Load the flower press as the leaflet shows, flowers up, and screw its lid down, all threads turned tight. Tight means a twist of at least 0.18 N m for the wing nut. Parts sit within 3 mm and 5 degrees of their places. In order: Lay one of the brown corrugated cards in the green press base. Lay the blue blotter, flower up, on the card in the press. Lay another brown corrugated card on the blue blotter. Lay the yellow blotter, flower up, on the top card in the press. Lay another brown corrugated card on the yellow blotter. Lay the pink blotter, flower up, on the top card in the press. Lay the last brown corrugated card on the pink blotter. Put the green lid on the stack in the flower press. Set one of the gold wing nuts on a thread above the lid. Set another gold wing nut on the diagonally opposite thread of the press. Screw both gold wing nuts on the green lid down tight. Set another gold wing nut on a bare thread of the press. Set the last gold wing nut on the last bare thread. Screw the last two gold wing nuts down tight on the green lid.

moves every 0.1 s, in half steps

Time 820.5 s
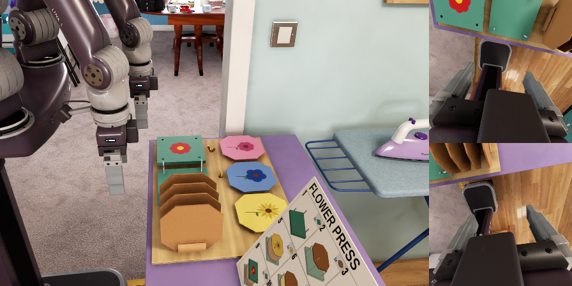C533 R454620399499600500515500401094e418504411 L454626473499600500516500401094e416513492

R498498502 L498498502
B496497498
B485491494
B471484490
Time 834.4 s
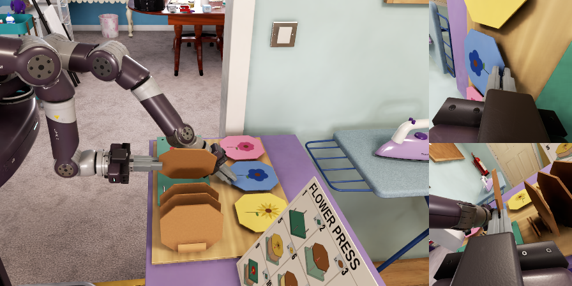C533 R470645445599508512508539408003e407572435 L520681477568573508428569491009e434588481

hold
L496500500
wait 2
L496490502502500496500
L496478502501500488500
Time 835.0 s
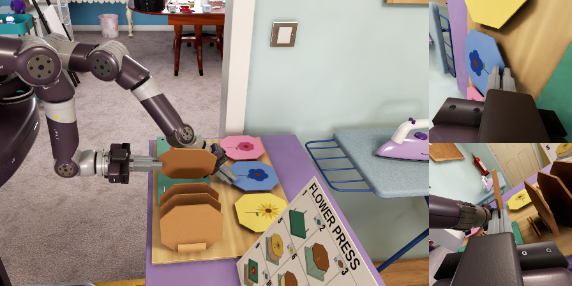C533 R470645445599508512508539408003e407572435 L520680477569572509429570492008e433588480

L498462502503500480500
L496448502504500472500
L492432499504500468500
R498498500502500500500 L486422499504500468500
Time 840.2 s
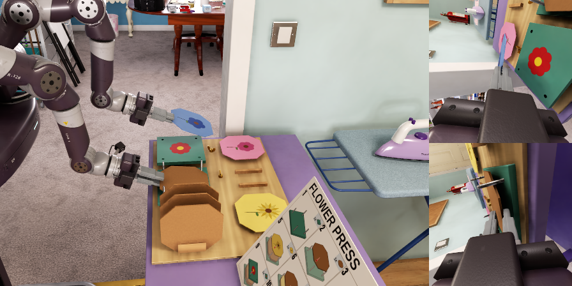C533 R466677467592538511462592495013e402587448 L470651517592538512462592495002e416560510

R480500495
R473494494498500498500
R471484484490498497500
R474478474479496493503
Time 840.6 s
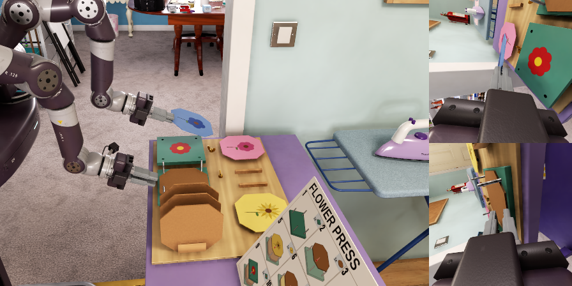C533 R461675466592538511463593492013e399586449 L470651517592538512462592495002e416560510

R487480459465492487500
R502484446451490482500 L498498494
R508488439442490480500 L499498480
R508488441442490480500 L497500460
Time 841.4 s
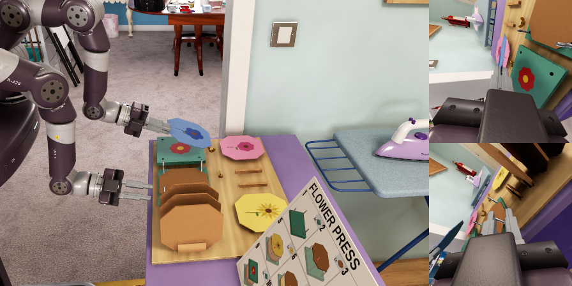C533 R462669443598518505492564424020e406590442 L469652498592538512463593495002e417561490

R506488443442488480500 L490502392498500500500
R504488446444488480500 L492502394
R504486446442488480500 L490502396
R504488448444490480503 L491502402
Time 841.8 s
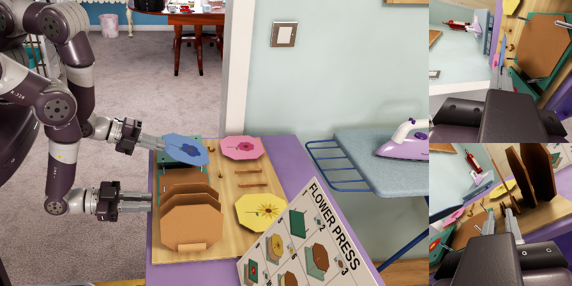C533 R464667431599506509507526404020e414595431 L467652475592538512463593495002e412562468

R503490456455492483500 L492502422
R502492470469494488500e512510449 L494500448
R499494486483496493500e502504470 L496500476
hold
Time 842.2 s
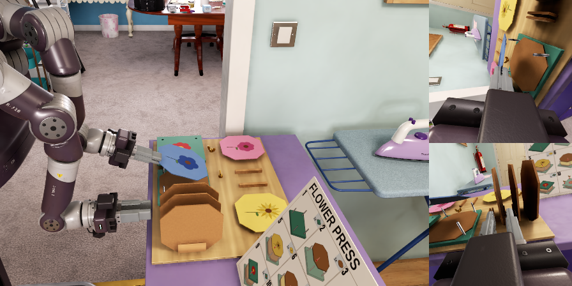C533 R464666424599500514514501401023e417598421 L466653463592538512463593495002e408563459

R498498502
hold
hold
hold
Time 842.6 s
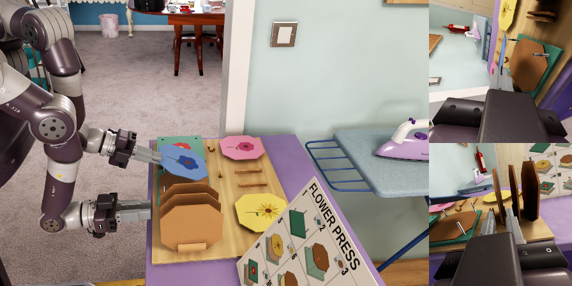C533 R464666424599500514514500401023e417598420 L467653463592538512463593495002e408562459

R498498502
L498498502
hold
R500498502
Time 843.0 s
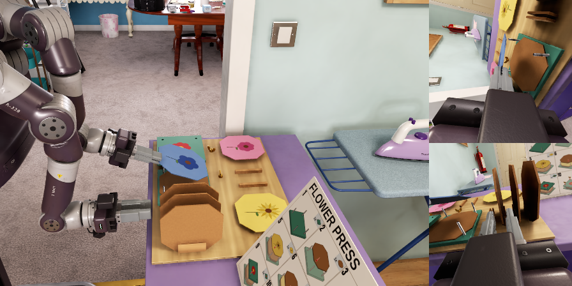C533 R464666424599500514514500401023e417598421 L467653463592538512463593495002e408562459

hold
hold
L500508502
L500518504
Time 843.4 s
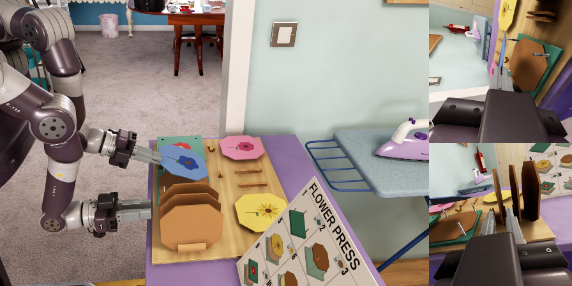C533 R465666425599500514514500401023e417598421 L467654463592538512463593495002e408563459

L502528506500500498500
L502536506
L502534504
L500528502500502500500
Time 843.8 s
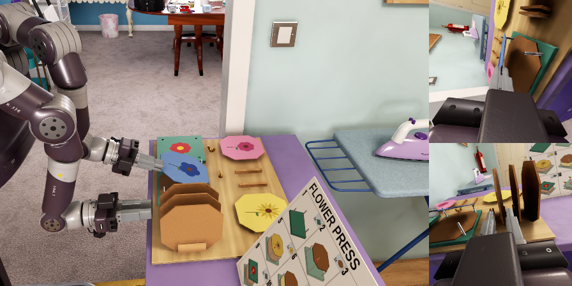C533 R465666425599500514514500401023e417598421 L468661464592537512463593495002e411571458

L498526500
L496526500
R506498502 L494528500
R516498505498500500500 L492530499
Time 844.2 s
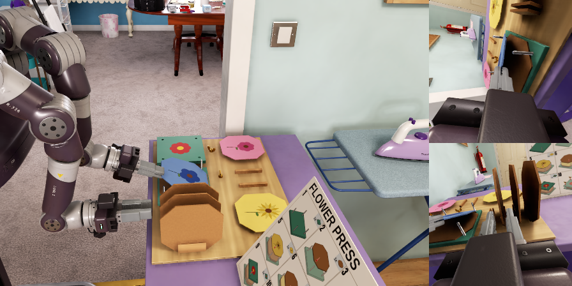C533 R465666425599500514514500401023e417598421 L468667464592537512464593495002e413577458

R527498506 L490534499
R531498506 L490532501
R524498504 L492524501
R516498503 L496516500
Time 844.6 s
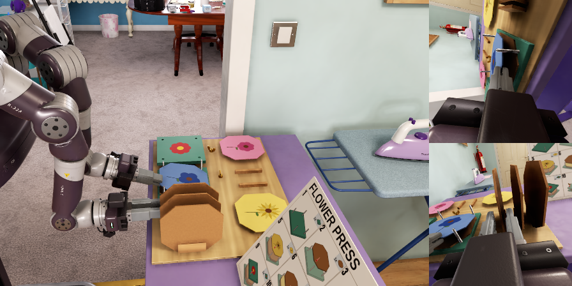C533 R471666426599500514514500401023e419597420 L466674464592536511464593496002e413584456

R506498502 L496508500
hold
hold
R498498502500500500477 L498500502500500502510
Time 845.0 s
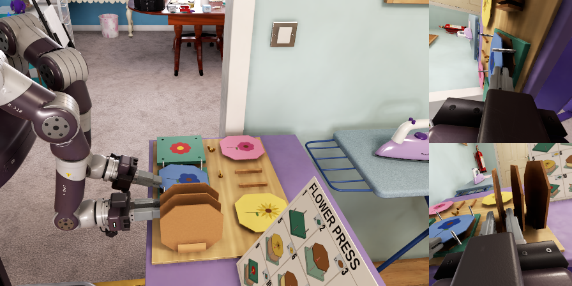C533 R472666426599500514514500401023e419597420 L466675464592537511464593496003e413585456

hold
hold
R498498500
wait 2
R498484500 L494498498
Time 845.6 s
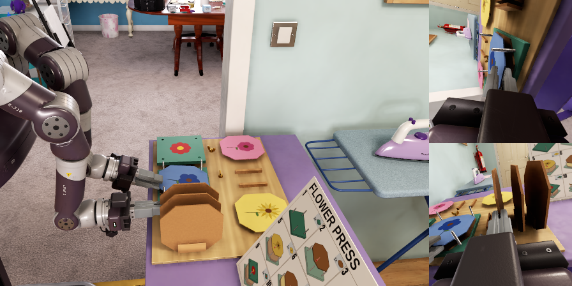C533 R473666426599500514514500401003e419597420 L466675464592537512463593496013e413585456

R498470500 L488500499
R498452500 L478498498
R498438502 L470492500
R496430506504500500500 L467476514
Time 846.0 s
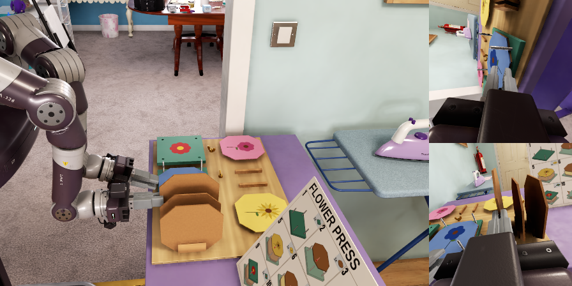C533 R472656426599501514514500401003e418587419 L462675464592537511463593496013e411584454

R497430512512502503500 L470458534498498502500
R496446526527502508500 L480446562498498506500
R495470540541502511500 L490444585499500508500
R494488549549504514500 L503450596499498510500
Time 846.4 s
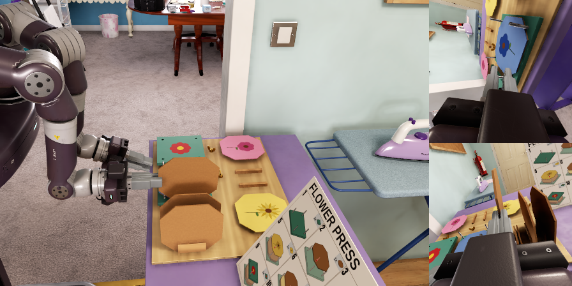C533 R472646431599504513512520403003e414574424 L457664475590541511459591494013e413572464

R494496551551506516500 L515460595499498510500
R492502549551508518500e484488523 L531474594499500512500e526450612
R492508549551510518500 L547486593499500514500
R492512551552512520500 L553494592499498516500
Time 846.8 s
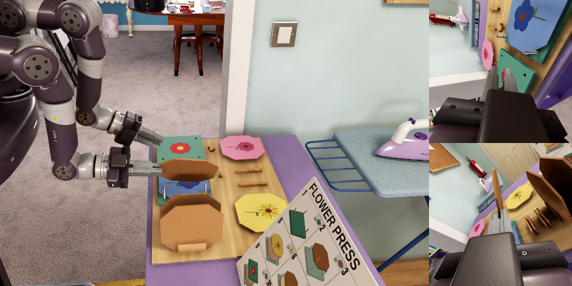C533 R471646441599513510501556417003e408570433 L464659496586550511450587493013e418561488

R490514551550512520500 L553496594499498516500
R490510551549510518500 L553494592497500516500
R492510551551510518500 L553494590497500516500
R492512549552512520500 L556496584499500516500
